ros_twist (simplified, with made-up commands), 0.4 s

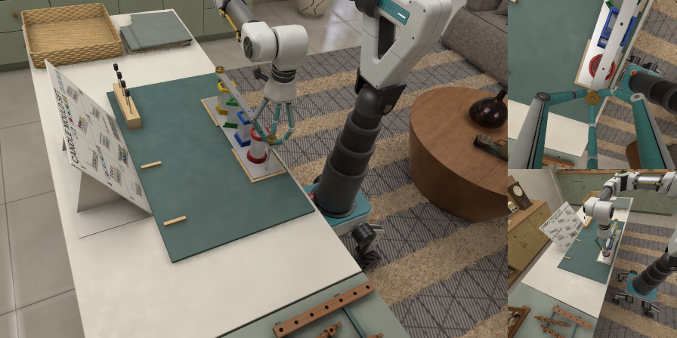R 410 43 936, 0 0 -100, -99 17 0, 24, tips 0 -18 199, 16 9 200, -16 9 199. Base. Camera 881 711 1664, -37 -58 -73, -89 44 10

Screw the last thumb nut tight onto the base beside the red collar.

twist: {linear: {x: -0.001, y: -0.001, z: 0.000}, angular: {x: 0.00, y: 0.00, z: -1.98}}
gripper: {position: 0.009}
thumb: {thumb_x: 0.000, thumb_y: 0.013, thumb_z: -0.005}
index: {index_x: -0.014, index_y: -0.007, index_z: -0.006}
middle: {middle_x: 0.015, middle_y: -0.010, middle_z: -0.006}
cmd_vel: {linear: {x: 0.000, y: 0.000}, angular: {z: 0.000}}
